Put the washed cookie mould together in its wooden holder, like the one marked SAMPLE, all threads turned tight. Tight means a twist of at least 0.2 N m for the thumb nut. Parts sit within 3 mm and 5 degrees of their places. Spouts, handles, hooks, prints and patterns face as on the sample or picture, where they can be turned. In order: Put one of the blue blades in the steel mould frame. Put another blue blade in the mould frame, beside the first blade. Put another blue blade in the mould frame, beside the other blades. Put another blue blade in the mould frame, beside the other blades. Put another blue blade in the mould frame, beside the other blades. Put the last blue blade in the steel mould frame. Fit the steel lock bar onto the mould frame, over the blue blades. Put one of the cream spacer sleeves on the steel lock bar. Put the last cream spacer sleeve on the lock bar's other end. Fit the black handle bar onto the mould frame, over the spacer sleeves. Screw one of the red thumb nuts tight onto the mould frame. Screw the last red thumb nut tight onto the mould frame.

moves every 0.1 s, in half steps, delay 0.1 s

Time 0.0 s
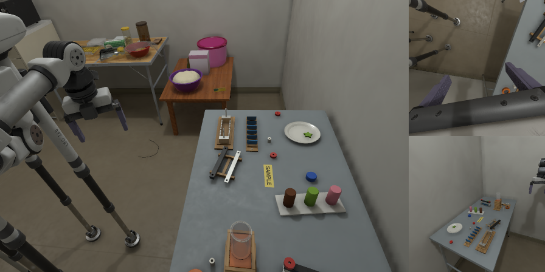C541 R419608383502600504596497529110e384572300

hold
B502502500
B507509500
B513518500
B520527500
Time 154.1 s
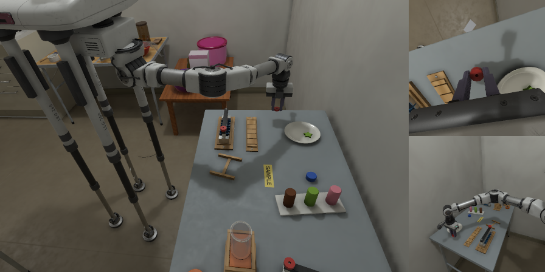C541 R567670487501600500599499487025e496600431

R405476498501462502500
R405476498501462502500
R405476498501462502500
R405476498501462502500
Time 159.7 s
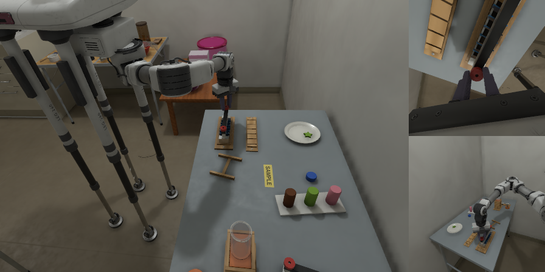C541 R512664485500600500403500476024e471581408

R500502500498578501500
R500502500500546500500
hold
hold
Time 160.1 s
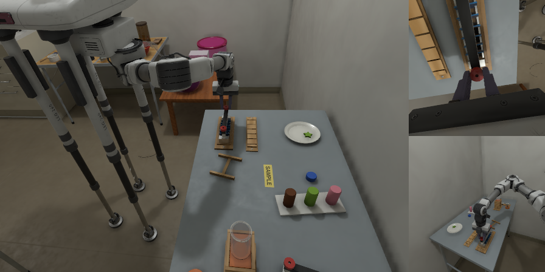C541 R512664485500600500401500513024e471579409

hold
R500502500500498500511
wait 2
R500502500500492500500
R500502500500472500500
R500500500500450500500
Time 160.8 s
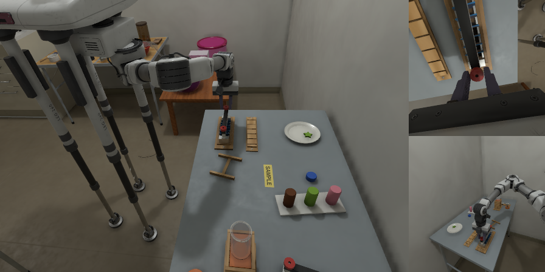C541 R512664485500600500400500510035e471580409

R500498500500420500500e502520495
R500500500500398500500
R500500500501386502500
R500500500501382502500
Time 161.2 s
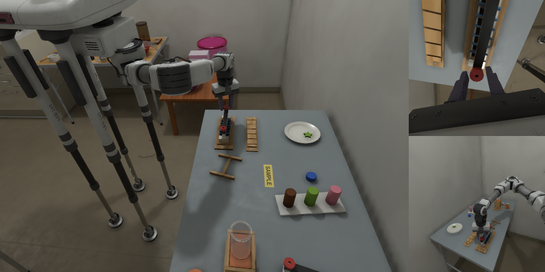C541 R512664485500600500417500445035e472583408

R500500500500382500500
R500500500502382499500
R500500500502382499500
R502500499500382500500
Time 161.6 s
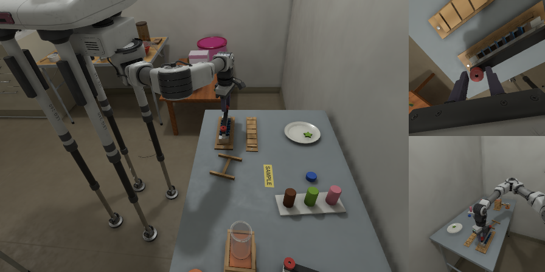C541 R512664485500600500484500401035e472586407

R500500500500382500500e500516496
R500500500500382500500
R500500500500382500500
R500500500500382500500
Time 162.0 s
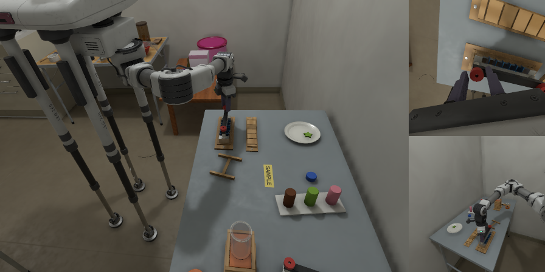C541 R512664485500600500553500415035e472589406

R500500500501382502500
R500500500501384502500
R500500500500384500500e501520497
R500500500502382499500
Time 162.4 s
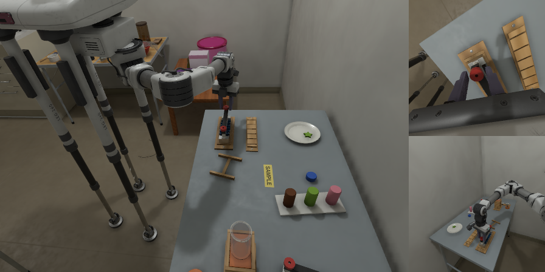C541 R512664485500600500598500480035e472591406

R500500500502382499500
R500500500501382502500
R500500500500382500500
R501500502500382500500
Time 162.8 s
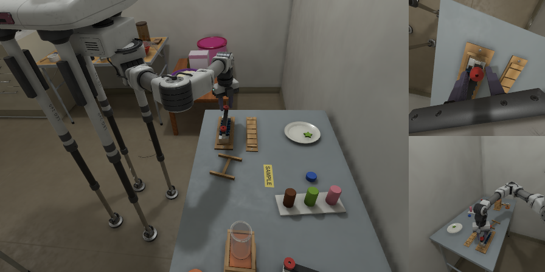C541 R512664485500600500582500558035e472594405

R500500500500382500500
R500500500500382500500
R500502500501382502500
R500500500501382502500
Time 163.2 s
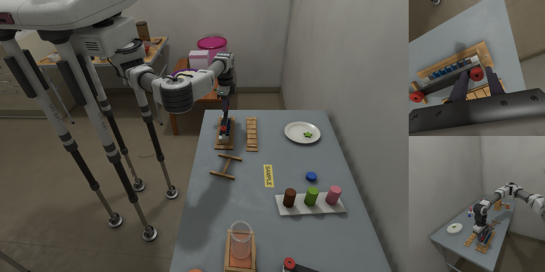C541 R512664485501600500514500599035e472595405

R500500500500382500500
R500500500500386500500
R500500500500400500500e503514501
R500500500500420500500
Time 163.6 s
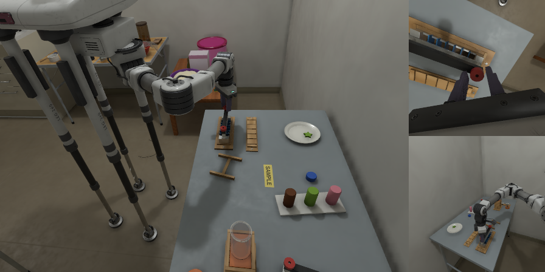C541 R512664485500600500433500574035e472596405

R500500500500454500500
R500500500500482500500
hold
R500500500
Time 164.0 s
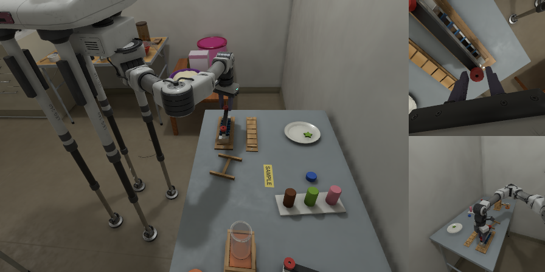C541 R512664485500600500419500558035e472597405

hold
R500500500500500500465
R500500500500502500500
hold
R500500500500504500500
R500500500500516500500
R500500500500536500500
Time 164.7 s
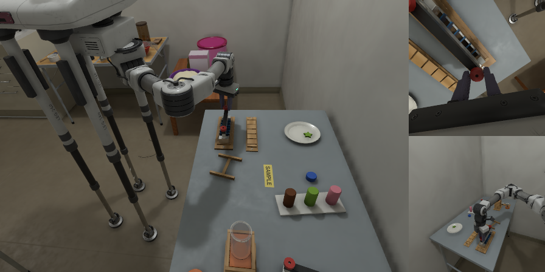C541 R512664485500600500420500560026e472597405

R500500500500564500500
R500500500500592500500
R500500500500610500500
R500500500500616500500
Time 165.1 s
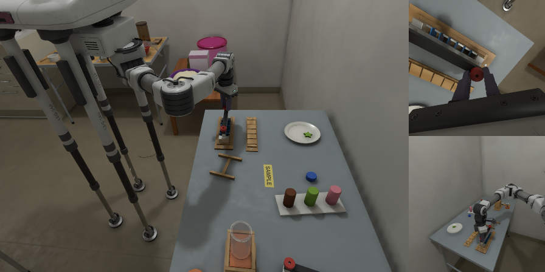C541 R512664485500600500459500591025e472596405

R500500500500618500500
R500500500498618501500
R500500500498618501500
R500500500497618499500
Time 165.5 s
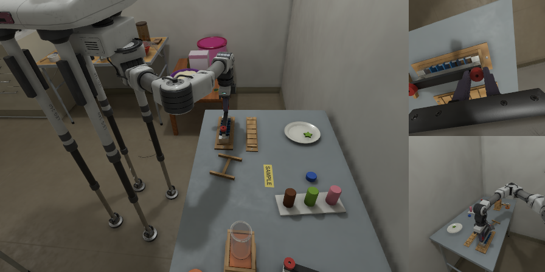C541 R512664485500600501547499588025e472594405

R500500500497618499500
R500500500498618501500
R500500500500618500500e502498504
R500500500498618501500
